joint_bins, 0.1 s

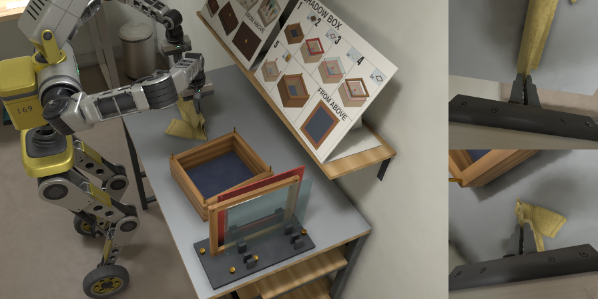R joints 111 24 -118 90 -73 70 -29, 486 -101 936, 5 0 -100, -100 3 -5, 4. L joints 111 37 -119 92 -76 72 -42, 494 189 937, 6 0 -100, -100 2 -6, 4. Torso joints 388. Base. Camera 161 -1236 1945, 24 65 -72, 94 -35 0

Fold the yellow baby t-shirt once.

129 130 126 136 122 123 135 7 129 131 126 137 121 123 136 5 128 128 128 128
